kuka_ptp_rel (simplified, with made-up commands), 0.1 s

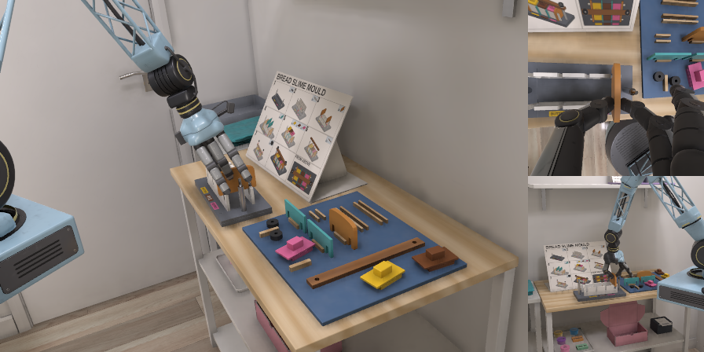R joints -23 30 -24 125 -18 16 144, 636 -57 124, 20 -28 -94, -58 -80 12, 3, tips 0 -13 175, 30 98 176, 0 13 177, -30 99 175. Torso joints 495. Camera -215 -858 633, 71 57 -42, 58 -81 -11

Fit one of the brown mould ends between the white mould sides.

PTP_REL {A1 0.29, A2 0.40, A3 0.10, A4 0.37, A5 0.22, A6 -1.19, A7 -0.02}
GRIP(0.0)
